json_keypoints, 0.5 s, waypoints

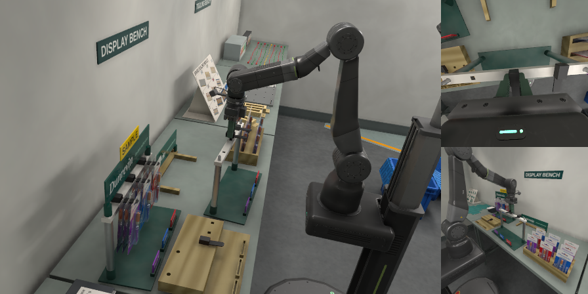R 510 -27 261, 0 0 -100, -5 -100 0, 20. Base. Camera 333 1250 880, 14 -87 -47, -97 -21 10
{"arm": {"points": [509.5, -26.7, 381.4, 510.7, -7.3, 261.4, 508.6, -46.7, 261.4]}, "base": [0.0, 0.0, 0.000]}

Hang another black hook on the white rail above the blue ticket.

{"arm": {"points": [509.5, -26.7, 369.4, 510.2, -17.0, 249.4, 509.1, -36.9, 249.4]}}
